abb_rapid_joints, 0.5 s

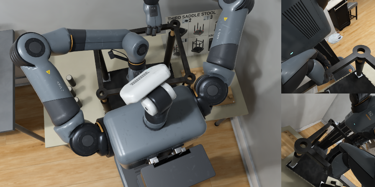R joints 111 63 -124 85 -37 86 29, 501 -193 559, 16 6 -99, -97 17 -15, 14, tips 17 31 123, 25 61 124, 6 61 124, -14 61 120. L joints 119 41 -107 117 -39 72 66, 261 -2 559, 16 6 -98, 97 -18 15, 14, tips 17 -30 124, 25 -60 125, 6 -61 125, -14 -61 121. Torso joints 700. Base. Camera -111 105 1550, 32 -12 -94, -37 -93 0
T_ROB_R: MoveAbsJ [111.1,63.3,-124.4,85.3,-37.3,86.2,29.3], vmax, fine, tool0;
T_ROB_R: g_MoveTo 14.2;
T_ROB_R: Set_thumb [17.1,30.7,123.1];
T_ROB_R: Set_index [24.8,61.5,124.1];
T_ROB_R: Set_middle [5.6,61.3,124.0];
T_ROB_R: Set_ring [-13.8,60.6,120.4];
T_ROB_L: MoveAbsJ [118.8,40.7,-106.7,117.1,-39.0,71.7,65.8], vmax, fine, tool0;
T_ROB_L: g_MoveTo 14.4;
T_ROB_L: Set_thumb [17.0,-29.8,123.5];
T_ROB_L: Set_index [24.7,-60.2,125.1];
T_ROB_L: Set_middle [5.6,-61.2,124.6];
T_ROB_L: Set_ring [-13.9,-61.3,120.6];
Set_torso [700.3];
Set_base [0.0,0.0,0.0];

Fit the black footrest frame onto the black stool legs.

T_ROB_R: MoveAbsJ [110.1,63.0,-124.3,85.7,-37.8,84.7,28.9], vmax, fine, tool0;
T_ROB_R: g_MoveTo 0.0;
T_ROB_R: Set_thumb [21.7,63.8,108.1];
T_ROB_R: Set_index [23.8,44.6,117.2];
T_ROB_R: Set_middle [5.6,50.1,118.8];
T_ROB_R: Set_ring [-13.8,55.9,118.7];
T_ROB_L: MoveAbsJ [118.1,40.2,-107.5,117.4,-40.1,69.9,66.4], vmax, fine, tool0;
T_ROB_L: g_MoveTo 0.5;
T_ROB_L: Set_thumb [23.4,-65.5,107.5];
T_ROB_L: Set_index [22.7,-39.2,115.9];
T_ROB_L: Set_middle [5.6,-51.9,121.1];
T_ROB_L: Set_ring [-13.8,-55.9,118.5];
Set_base [-0.1,0.0,0.0];
